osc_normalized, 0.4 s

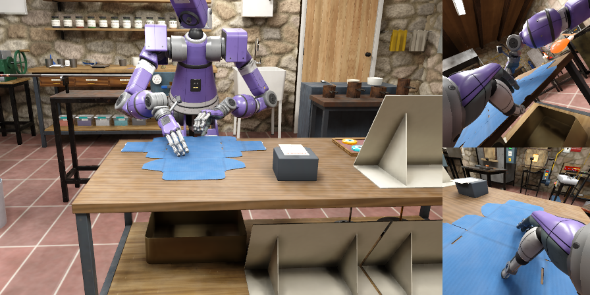R 591 -85 19, 8 46 -88, 100 -2 8, 96, tips 15 -13 123, 21 106 124, 4 107 125, -12 108 121. L 377 -9 24, 50 -41 -76, -59 49 -64, 40, tips 15 -19 125, 21 -75 126, 4 -74 125, -12 -75 122. Base. Camera 1902 -138 416, -95 14 -29, 14 99 1

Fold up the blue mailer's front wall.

[0.000, 0.000, 0.000, 0.000, 0.000, 0.000, -1.00, 0.000, 0.000, 0.000, 0.000, 0.000, 0.000, 0.000, 0.000, 0.000, -0.001, -0.006, 0.004, 0.159, -0.014, -0.029, 0.000, 0.000, 0.000, 0.16, 0.000, 0.000, 0.000, 0.000, 0.000, 0.000, 0.000, 0.000, 0.000, 0.000, 0.000, 0.000, 0.000, 0.000, 0.000]
